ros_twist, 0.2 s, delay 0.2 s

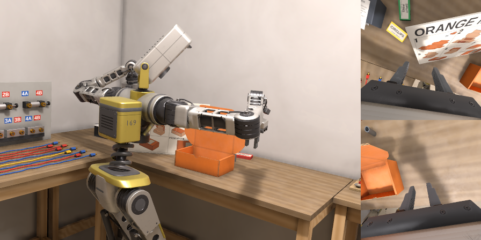R 388 -329 172, 17 13 -98, 26 -96 -8, 30. L 252 370 244, 14 3 -99, 39 -92 2, 60. Base. Camera -927 -1347 538, 65 74 -17, 75 -65 7

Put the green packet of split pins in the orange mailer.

right_twist: {linear: {x: 0.000, y: 0.000, z: 0.000}, angular: {x: 0.00, y: 0.00, z: 0.00}}
right_gripper: {position: 0.030}
left_twist: {linear: {x: -0.022, y: 0.048, z: -0.027}, angular: {x: 0.00, y: 0.00, z: 0.00}}
left_gripper: {position: 0.066}
cmd_vel: {linear: {x: 0.000, y: 0.000}, angular: {z: 0.00}}
